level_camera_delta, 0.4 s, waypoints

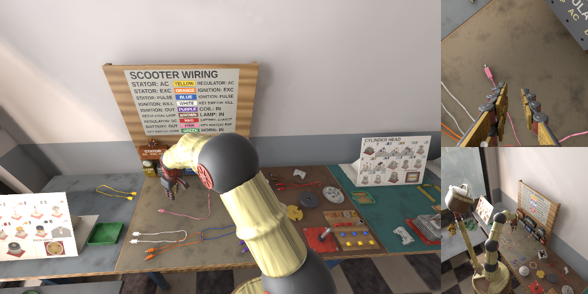R -237 742 509, -17 98 11, 54 0 84, 23. Base. Camera 863, 0 65 76, 100 0 0

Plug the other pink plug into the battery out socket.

R440506467499465500500 B500500500
